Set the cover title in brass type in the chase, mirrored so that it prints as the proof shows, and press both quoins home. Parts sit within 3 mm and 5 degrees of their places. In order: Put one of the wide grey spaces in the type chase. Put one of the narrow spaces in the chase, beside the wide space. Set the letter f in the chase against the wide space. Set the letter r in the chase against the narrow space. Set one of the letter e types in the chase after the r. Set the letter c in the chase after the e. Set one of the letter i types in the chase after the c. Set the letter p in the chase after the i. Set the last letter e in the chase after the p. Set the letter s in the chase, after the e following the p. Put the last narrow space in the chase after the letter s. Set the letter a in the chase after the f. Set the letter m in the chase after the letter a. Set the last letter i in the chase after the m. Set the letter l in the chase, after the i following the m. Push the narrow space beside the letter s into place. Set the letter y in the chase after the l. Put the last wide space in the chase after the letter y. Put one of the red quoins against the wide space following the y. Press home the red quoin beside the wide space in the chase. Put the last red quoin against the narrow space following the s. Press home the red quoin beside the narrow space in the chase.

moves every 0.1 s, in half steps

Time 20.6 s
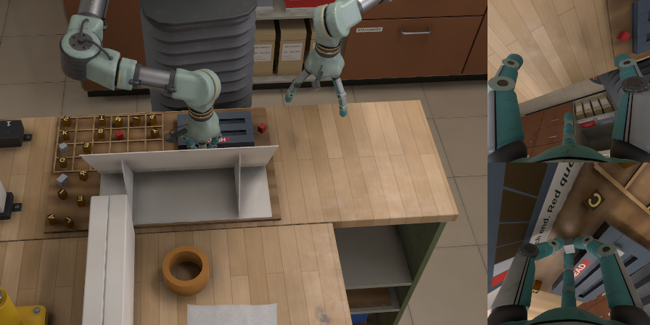C551 R480829527500600500492500600017t500484647i515509648m486508648e412757539 L555802554500600500402500481142t500582647i571459647m429459647e603736606

Rt500503499i496498498m504498498
Rt500505497i494496496m505497496
R497494502t500505498i494497497m504498497
R497476502t500504498
R496452505500498500500i495496498
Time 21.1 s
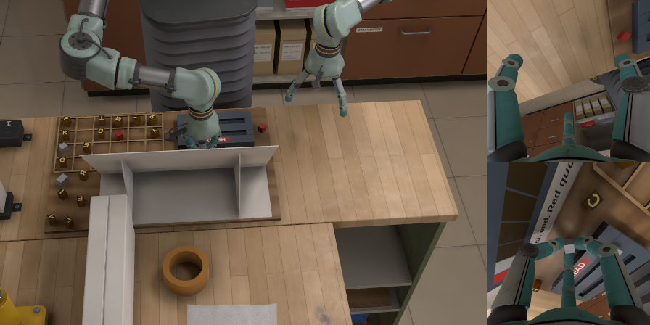C551 R480827527500600500492500600016t500484647i514509647m487507647e412756539 L555802554500600500402500481142t500582647i571459647m429459647e603736606

R490436520500482500500
R481434542500460500500
R472452569500432500500
R464472588500412500500
R459490599500402500500
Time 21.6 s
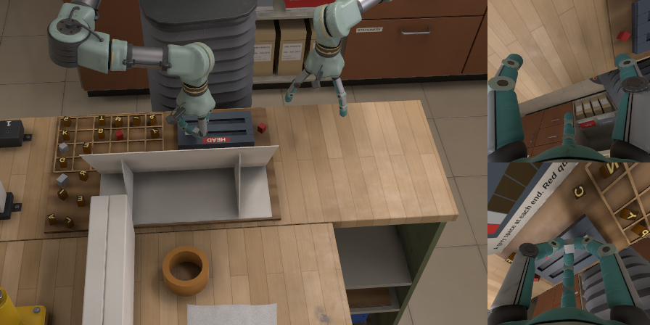C551 R476818536500600499461501592016t500484647i514509647m487507647e407747540 L555802554500600500402500481142t500582647i571459647m429459647e603736606

R458498597503404500500
R466504581503422500500i495495497
R475510559503442500500t500504498i494495497m505498498
R485510534500468500500i495495497
Ri495496497m504499498
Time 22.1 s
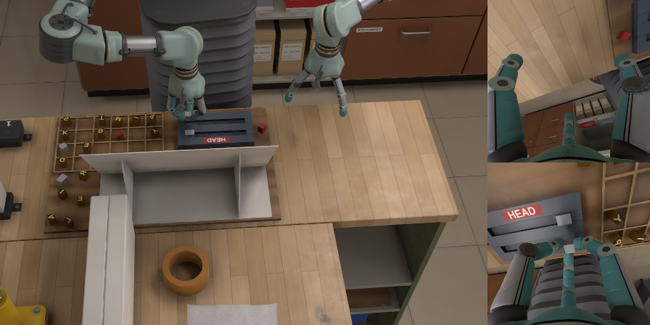C551 R470819551500600500419500558015t500484647i514508647m487507647e402745540 L555802554500600500402500481142t500582647i571459647m429459647e603736605

R496502505500496500500
hold
hold
hold
R500506503496498501500
R501514504491496502500
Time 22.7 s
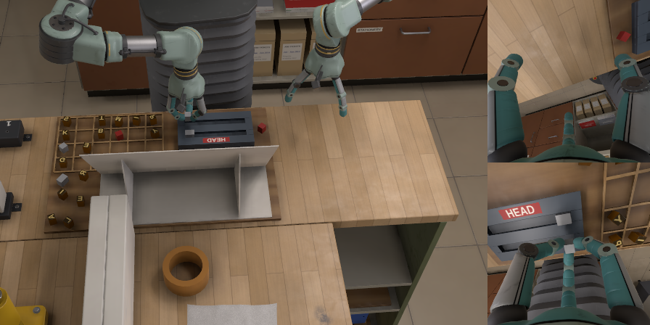C551 R470820551500600499418500557016t500484646i514508647m487507646e403745540 L555802554500600500402500481142t500582647i571459647m429459647e603736605

R499522506
R498520504
R498518504498500501500
R498514501
R498512501
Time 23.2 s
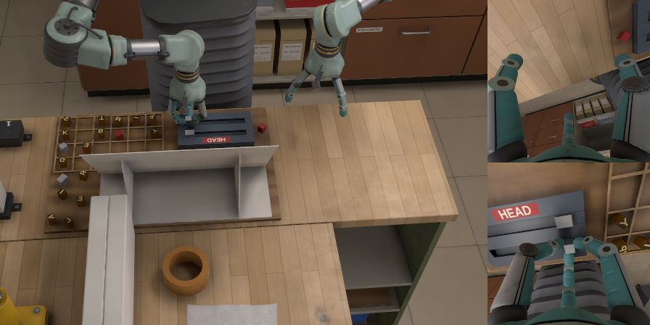C551 R470824552499600496417501556016t500484646i514508647m487507646e405748540 L555802554500600500402500481142t500582647i571459647m429459647e603736605

R498508501
hold
Rm503499499
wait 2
Rt500502500i498498499m501499500
Rt500499500i500499500m501500500
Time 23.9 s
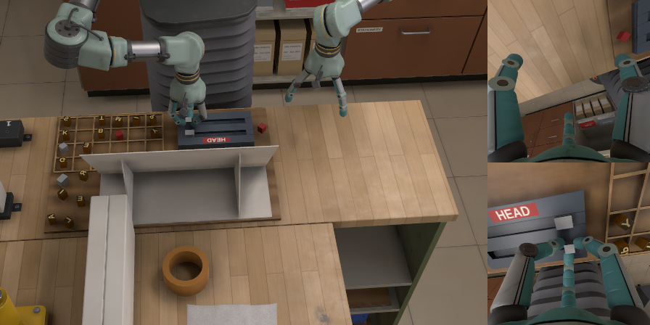C551 R470825552499600496417501556016t500484647i514509647m487507646e405748540 L555802554500600500402500481142t500582647i571459647m429459647e603736605

Rt500499500i501501500m499501500
Rt500497500i502501500m497502500
Rt500496500i503502500m496502500
Rt500495500i504502500m494504500
Rm493504500
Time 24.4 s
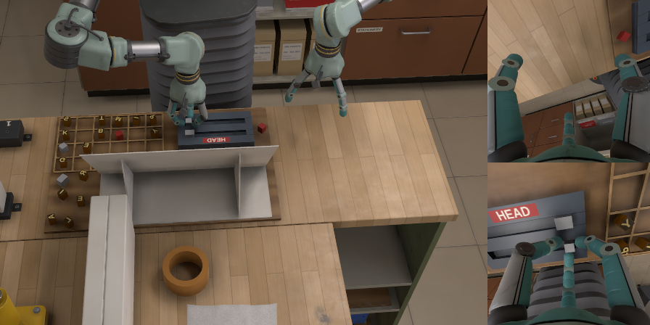C551 R470825552499600496417501556023t500480647i517510647m485509646e405748540 L555802554500600500402500481142t500582647i571459647m429459647e603736605

hold
Rm495503501
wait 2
Rm498501501
R497500502
hold
Rm499500501
hold
R498496501
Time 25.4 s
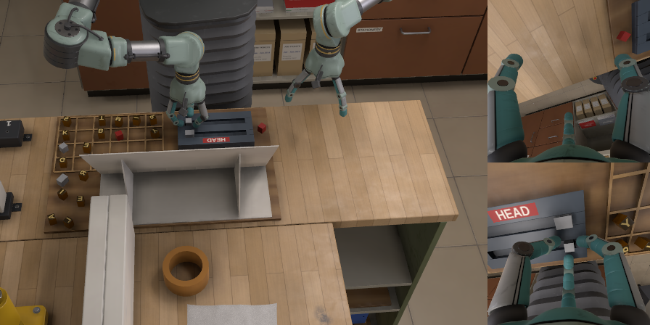C551 R470825552499600496417501556030t500477647i520511647m479512646e405748540 L555802554500600500402500481142t500582647i571459647m429459647e603736605

R506478498500508500500m499500501
R518458491499518498500
R551456474500548497500m501500500
R583470454500578497500
R608486444502602496500
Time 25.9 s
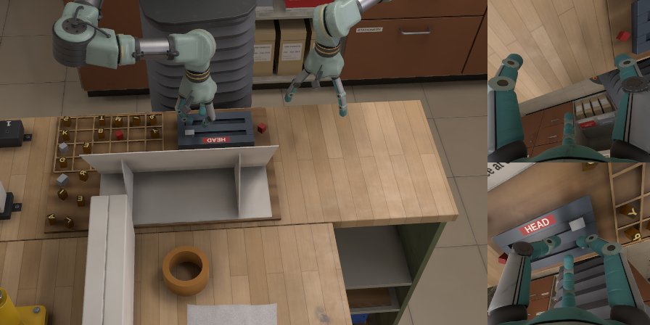C551 R477820548499600496432502573031t500477647i520511647m479512647e410747539 L555802555500600500402500481142t500582647i571459647m429459647e603736605

R619494438502610496500
R620498437502612496500
R619500438502612496500
R617500439500612497500
R612500443500608497500
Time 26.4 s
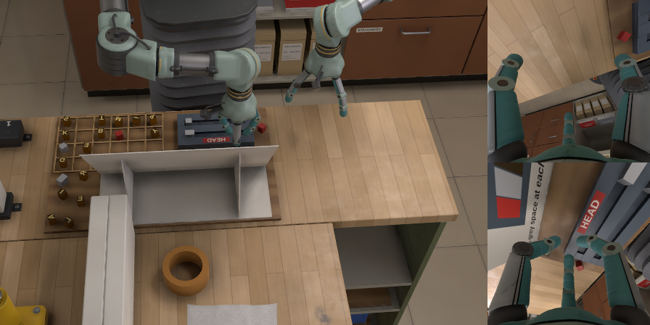C551 R505820533499600500515500599031t500477647i520511647m479512647e433753540 L555802554500600500402500481142t500582647i571459647m429459647e603736605

R589510455500586497500
R561518469499562498500
R530518483499534498500
hold
hold
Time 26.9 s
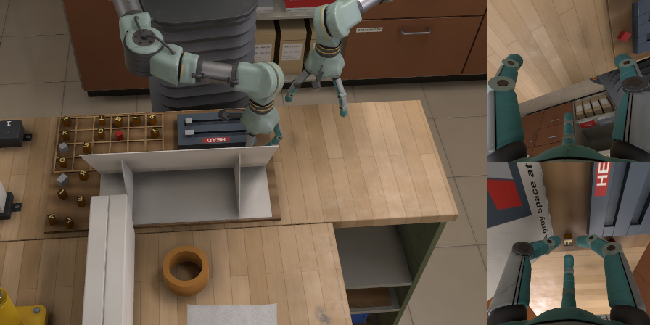C551 R516823527500600501549500587031t500477647i520511647m479512647e447757544 L555802554500600500402500481142t500582647i571459647m429459647e603736605

R498498501
hold
hold
R498510501
R498522501499498498500
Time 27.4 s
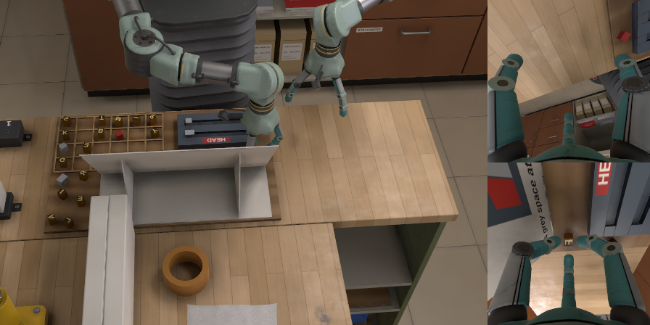C551 R516824527500600500549500587031t500477647i520511647m479512647e447758544 L555802554500600500402500481142t500582647i571459647m429459647e603736605

R498532501
R498530501
R496520501
hold
R497502502
